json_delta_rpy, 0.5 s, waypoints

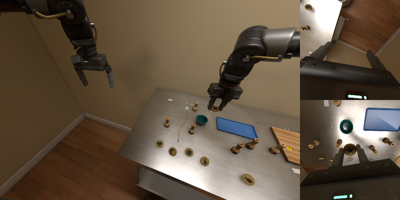R 554 -236 183, -1 0 -100, 3 -100 0, 39. L 508 290 294, 0 0 -100, 0 100 0, 110. Base. Camera 138 14 560, 74 11 -66, 14 -99 0

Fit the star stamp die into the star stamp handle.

{"right": {"position": {"x": -4.3, "y": -3.5, "z": 1.5}, "rotation": {"roll": 0.1, "pitch": -0.2, "yaw": 0.0}, "grip": 0.26}, "left": {"position": {"x": -2.2, "y": -2.5, "z": 2.4}, "rotation": {"roll": 0.1, "pitch": -0.2, "yaw": 0.0}}, "base": {"forward": 17.7, "left": 0.4, "turn_left": 2.2}}
